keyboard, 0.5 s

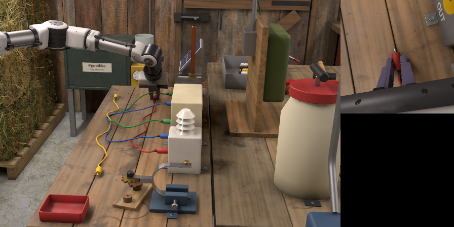R -53 589 1769, 4 87 50, 100 0 -8, 14. Camera 605, 0 35 94, 100 -1 0

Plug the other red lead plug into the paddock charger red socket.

> a9 r42 s5 e8 x14
